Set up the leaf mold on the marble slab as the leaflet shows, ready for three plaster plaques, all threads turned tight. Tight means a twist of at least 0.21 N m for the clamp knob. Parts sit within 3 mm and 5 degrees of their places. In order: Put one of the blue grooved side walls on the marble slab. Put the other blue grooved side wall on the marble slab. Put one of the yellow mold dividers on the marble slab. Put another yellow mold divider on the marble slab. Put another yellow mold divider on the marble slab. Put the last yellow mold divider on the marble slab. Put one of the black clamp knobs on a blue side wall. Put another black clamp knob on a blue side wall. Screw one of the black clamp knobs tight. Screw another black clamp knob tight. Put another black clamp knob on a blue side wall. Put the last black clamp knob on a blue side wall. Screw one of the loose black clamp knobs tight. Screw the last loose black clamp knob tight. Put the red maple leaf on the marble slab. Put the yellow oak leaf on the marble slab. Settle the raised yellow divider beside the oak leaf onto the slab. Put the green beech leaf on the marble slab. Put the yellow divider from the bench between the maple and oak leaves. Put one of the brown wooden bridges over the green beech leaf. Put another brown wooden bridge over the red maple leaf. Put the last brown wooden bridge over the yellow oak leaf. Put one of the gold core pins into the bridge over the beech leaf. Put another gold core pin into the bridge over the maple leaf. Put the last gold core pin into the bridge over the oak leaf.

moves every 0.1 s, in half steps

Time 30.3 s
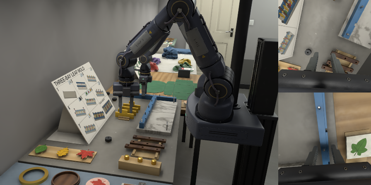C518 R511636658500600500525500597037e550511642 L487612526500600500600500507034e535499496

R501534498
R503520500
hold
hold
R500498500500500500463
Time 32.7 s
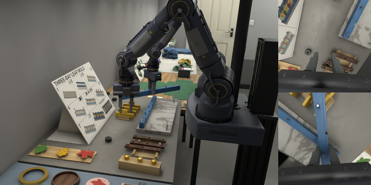C518 R521620618500600500441500581022e564497629 L487612526500600500600500507034e535499496

R538498369498418499500
R536498371497418500500
R535498375499420502500
R528500400500438500500
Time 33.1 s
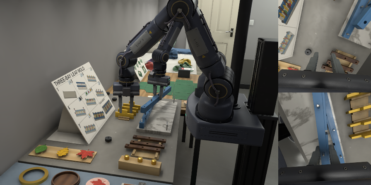C518 R527620595499600500409499542022e561496621 L487612526500600500600500507034e535499496

R522506428500456500500
R511524460498476499500
R505542484e460520463
R502552497
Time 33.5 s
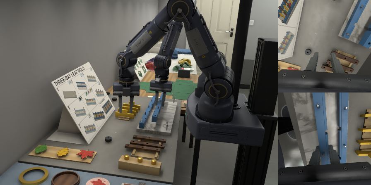C518 R530627584500600500402500522022e555498613 L487612526500600500600500507034e535499496

R502550501
R502542501
R502528501
R502514501
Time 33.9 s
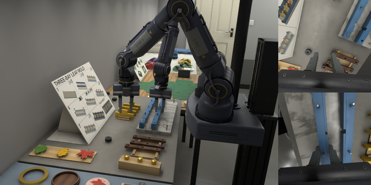C518 R530635584500600500402500522022e548503607 L487612526500600500600500507034e535499496

hold
hold
R503498500500500500514
hold
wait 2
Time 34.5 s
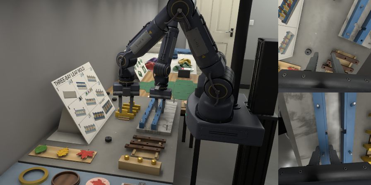C518 R530635584500600500402500522028e547503606 L487612526500600500600500507034e535499496

R502498501
hold
hold
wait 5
R502470501 L533506516499508502503
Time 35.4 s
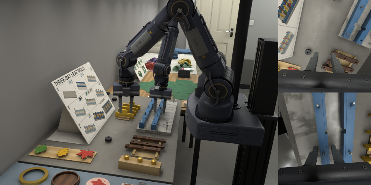C518 R530635585500600500402500522036e547503606 L487612526500600500600500506034e535499496

R503440502 L567514535499516502500
R506420512 L598518550500524500500
R510426526 L607520555500526500500
R516452561 L609524556500528500500
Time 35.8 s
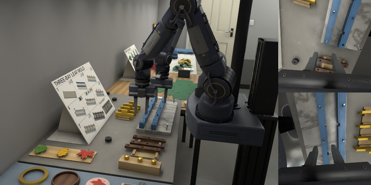C518 R530621587500600500402500522036e559496617 L504616534499600500600501492037e538496500

R521482596500500500500 L600526551500526500500
R524498618 L579530539501520498500
R527500621 L551530525501510498500
R526502615 L525522510
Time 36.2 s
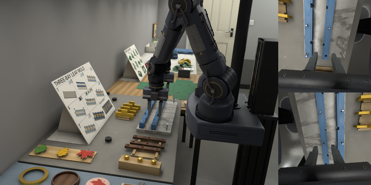C518 R536619611500600499402500522036e570494630 L520623543500600500598500478037e538496507

R524506605 L510508503500502500500
R519514579 L503500500
R513520548 L501498498500500500500
R505516522
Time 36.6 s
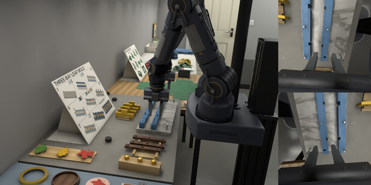C518 R539623626500600499402500522036e575495637 L521623543500600500597500478037e538496509

hold
hold
hold
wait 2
R500498497
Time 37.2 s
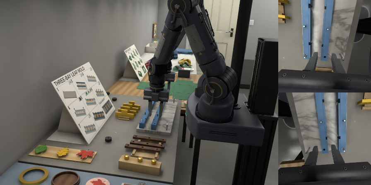C518 R539623626500600500402500522036e575495637 L521623543500600500598500478037e538496509

hold
hold
hold
R503516500 L502516501
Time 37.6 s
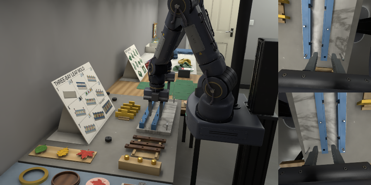C518 R539623626500600500402500522036e574495637 L521623543500600500598500478037e538496509

R504532498 L502534501
R503542500 L500542500
R501542498 L501542498
R502540497 L502538497
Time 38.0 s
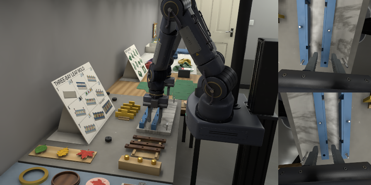C518 R539632626500600500402500522036e565499637 L520632543500600500597500478037e532500516

R504534498 L504534498
R503520500 L503520500
hold
hold
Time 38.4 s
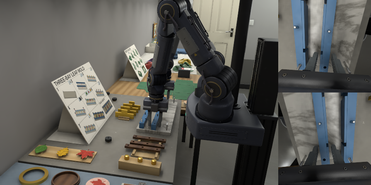C518 R539636626500600500402500522036e559502635 L521636543500600500597500478037e530503521

R501498498500500500464 L501498498500500500463
hold
hold
hold
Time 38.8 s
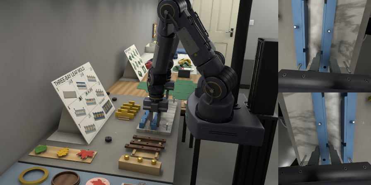C518 R539636626500600499403500522022e559502635 L520636543500600500597500478022e530503520

hold
hold
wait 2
R503468500 L501468498
R504438498 L504438498
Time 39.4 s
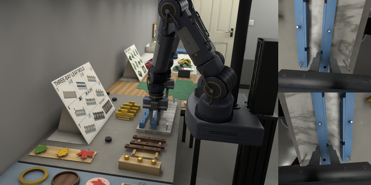C518 R539634626500600499403500522022e561501636 L520634543500600500598500478022e531502518

R515422497 L515422497
R528430494 L528430494
R553456491 L554456489
R572484486 L574484484
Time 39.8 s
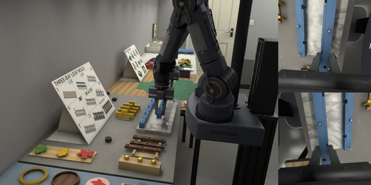C518 R547620624500600500402500522022e581493637 L528620542499600499598500478022e542494507

R563510489 L563510489
R536520493 L536520493
R515518497500500500500 L515518497
hold
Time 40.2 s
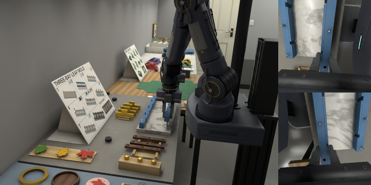C518 R553623623500600500402500522022e582493636 L535623540500600499598500478022e544493510

hold
hold
R500500500 L501502498
R500506500 L500506500
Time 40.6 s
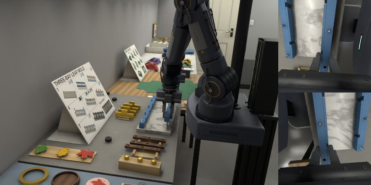C518 R553624623500600500402500522022e582493636 L535624541500600500598500478021e543493510

R500508500 L500510500
R500510500 L501510498500500500500
R501510498 L501510498
R503510500 L503508500
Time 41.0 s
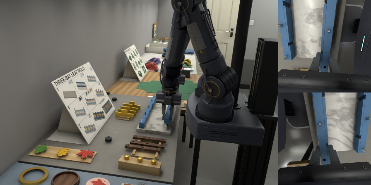C518 R553626623500600500402500522022e578494636 L535626541500600500598500478022e542494513

R503508500 L503508500
R501508498 L503510500
R501506498 L501508498
hold
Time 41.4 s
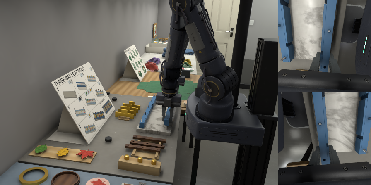C518 R553628623500600500402500522022e574495636 L535628541500600500598500478021e540495516

hold
hold
R501500498
R501502498 L504500498
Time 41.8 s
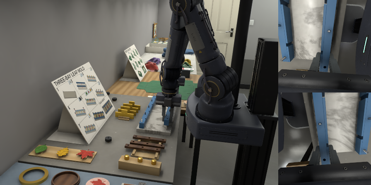C518 R553628623500600500402500522022e574495636 L535628541500600500598500478021e540495516

L503502500
R502502501 L503504500
R501504498 L501504498
R501508498 L501506498
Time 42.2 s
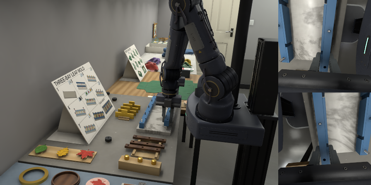C518 R553629623500600500402500522022e573495635 L535629541500600500598500478021e540496518

R501508498 L501508498
R503508500 L503510500
R503510500 L501510498
R501510498 L501510498
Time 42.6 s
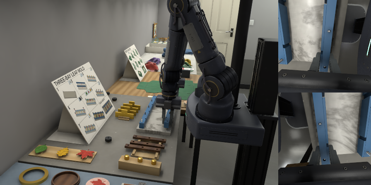C518 R553631623500600499402500522022e568496634 L535631541500600500598500478022e539497521

R500510500 L501510498
R501508498 L504510498
R503508500 L504510498
R501508498 L501508498
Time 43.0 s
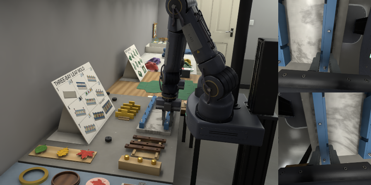C518 R553633623500600500402500522022e564497632 L535634541500600500598500478021e538498524

R501510498 L501510498
R501510498 L501510498
R503508500 L501506498
L501502498
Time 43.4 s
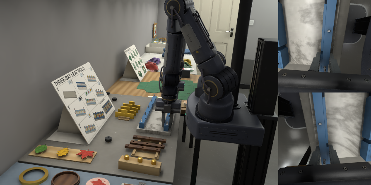C518 R553636623500600499402500522022e559499629 L535636541500600500598500478022e537500528

hold
hold
R500498500500500500512 L501498498500500500512
hold
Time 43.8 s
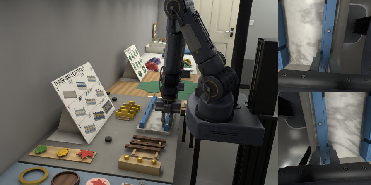C518 R553635623500600499402500522022e559499629 L535636541500600500598500478022e537500528

hold
hold
L503500500
hold
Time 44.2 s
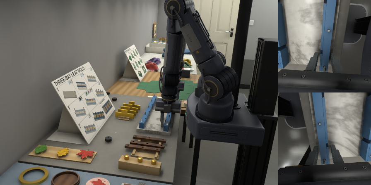C518 R553635623500600499402500522034e559499629 L535636541500600500598500478034e537500528

R504500498
hold
hold
hold
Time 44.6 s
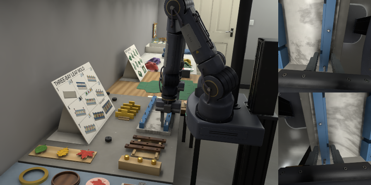C518 R553636623500600499402500522034e559499629 L535636541500600500598500478034e537500528

R501470498 L501468498
R500440500 L500440500500498500490
R495420503502500501500 L492424507499494502500
R482422506 L479430514500484500500
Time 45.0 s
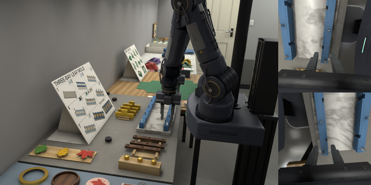C518 R552624624499600500402499522034e578494637 L533624542499600499598500481034e541495514

R453430511500498500500 L450452531500458500500e516490474
R432444518 L426480548500434500500
R433458521 L410494562500422500500
R448472517500498500500 L408498565500420500500
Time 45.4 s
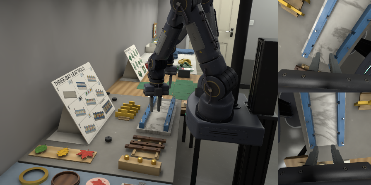C518 R540613627500600500402500521034e587492638 L518620552500600499596500526024e541495514

R474486507 L407498562500420500500
R492494501 L407500562502420501500
L407500562500420503500
L407500562500420503500
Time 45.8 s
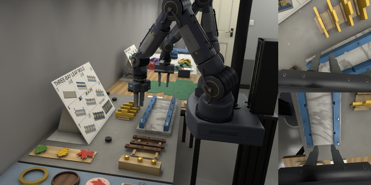C518 R538612628499600500402500520034e587492638 L499620565500600499567500575024e534501526

L414500560502422501500
L426502548502430501500
L444510535502450501500
L464516523499472502500
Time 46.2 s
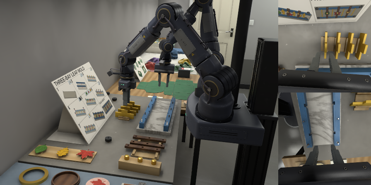C518 R538612628499600500402500520034e587492638 L485621575500600500529500596024e530508537

L484514510
L495504503502498501500
hold
L502498497
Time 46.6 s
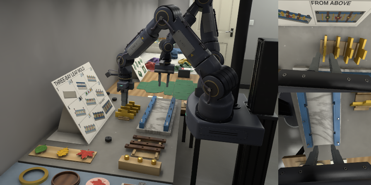C518 R538612628499600500402499520034e587492638 L484622576500600500527500596024e528511539

hold
hold
L501516498
L502532497
L504542498
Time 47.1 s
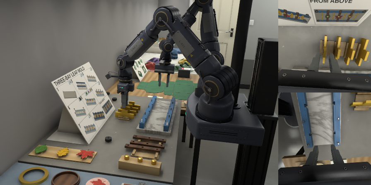C518 R538612628499600500402499520034e587492638 L484626576500600500527500596024e527512540

L503540500
L501538498
L501534498
L501520498
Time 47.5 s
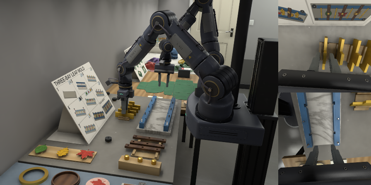C518 R538612628499600500402499520034e587492638 L484634576500600500527500596024e524516543

hold
hold
L501498498500500500476
hold
hold
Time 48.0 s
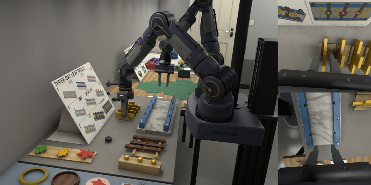C518 R538612628499600500402499520034e587492638 L484635576500600500527500596024e524517543

hold
hold
hold
hold
hold
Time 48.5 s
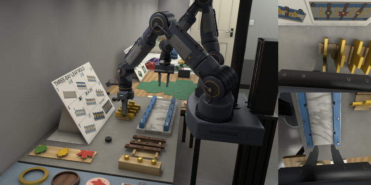C518 R538612628499600500402499520034e587492638 L484635576500600500527500596007e524517543

L504464498
L507430498
L522412497
L548422494500498500500
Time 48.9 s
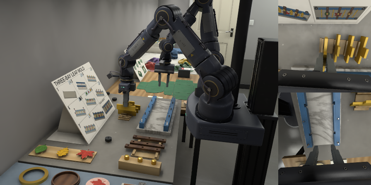C518 R538612628499600500402500520034e587492638 L487622576500600500527500596007e528510540

L586444494
L616472492500496500500
L634490492498494499500
L631498492
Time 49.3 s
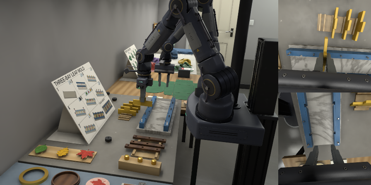C518 R538612628499600500402500520034e587492638 L510617574500600500524500597007e542499536

L616508492500496500500
L593516492500496500500
L559528493
L534536496
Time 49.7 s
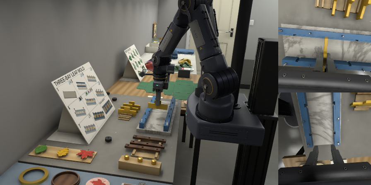C518 R538612628499600500402499520034e586492638 L526621573500600499522501598007e551496538

L514526498
hold
L501500498
hold
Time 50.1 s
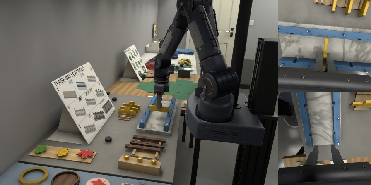C518 R538612628499600500402499520034e586492638 L527623573500600499522501598007e551497540

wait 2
L502500497
L501502498
L501506498
L501508498
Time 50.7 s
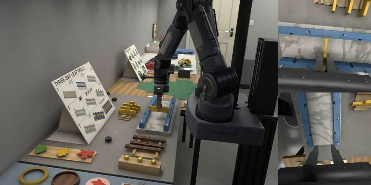C518 R538612628499600500402499520034e586492638 L527624573500600499522501598007e550498541

L501508498
L501508498
L500508497
L501510496
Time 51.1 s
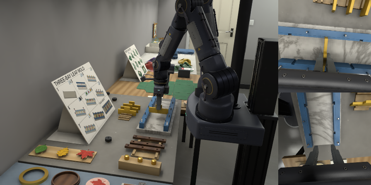C518 R538612628499600500402499520034e586492638 L527626573500600499522501598007e549499542

L502510497
L501510498
L501508498
L501508498
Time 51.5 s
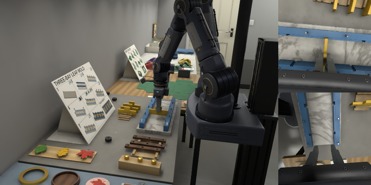C518 R538612628499600500402499520034e587492638 L527628573500600499522501598007e548500544

L501510498
L501510498
L501510498
L501508498
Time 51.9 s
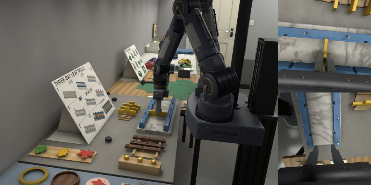C518 R538612628499600500402499520034e587492638 L527630573500600499522501598007e547502545

L501506498
hold
hold
L502500497500500500510
L502500497500500500509
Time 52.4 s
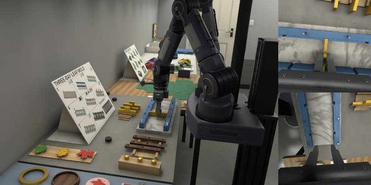C518 R538612628499600500402499520034e587492638 L527632573500600499522501598007e547502546

hold
hold
hold
hold
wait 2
